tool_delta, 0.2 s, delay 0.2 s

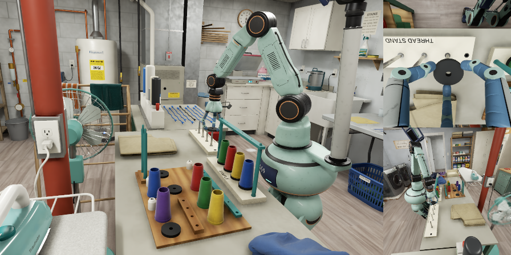R 136 396 1316, 1 100 -1, -24 0 -97, 53, tips 0 -32 147, 31 18 147, -31 18 147. Base. Camera 525, 2 29 96, 100 -5 0

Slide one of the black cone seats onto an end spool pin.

R500499511500500500485t500503499i496497499m505497499
